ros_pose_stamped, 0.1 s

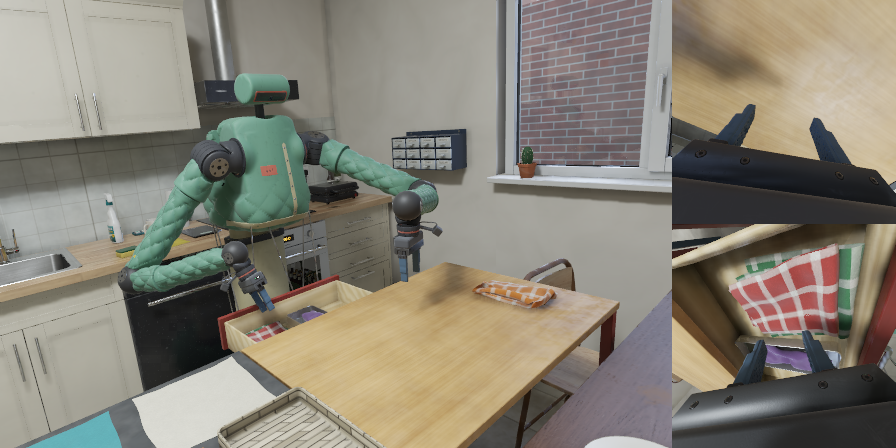R 453 -285 129, 37 25 -90, -92 0 -38, 50. L 832 16 252, 0 0 -100, 31 -95 0, 77. Base. Camera 1664 -899 707, -77 60 -23, 63 78 -8
right_pose: {position: {x: 0.4533, y: -0.2847, z: 0.1292}, orientation: {x: -0.706, y: 0.670, z: -0.051, w: 0.222}}
right_gripper: {position: 0.0499}
left_pose: {position: {x: 0.8316, y: 0.0156, z: 0.2517}, orientation: {x: -0.988, y: -0.156, z: 0.001, w: 0.002}}
left_gripper: {position: 0.0769}
base: {forward: 0.0000, left: 0.0000, turn_left: 0.000}

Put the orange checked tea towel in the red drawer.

right_pose: {position: {x: 0.4641, y: -0.2878, z: 0.1460}, orientation: {x: -0.700, y: 0.651, z: -0.107, w: 0.274}}
right_gripper: {position: 0.0539}
left_pose: {position: {x: 0.8317, y: 0.0155, z: 0.2517}, orientation: {x: -0.988, y: -0.156, z: 0.001, w: 0.002}}
base: {forward: 0.0000, left: 0.0000, turn_left: -0.001}
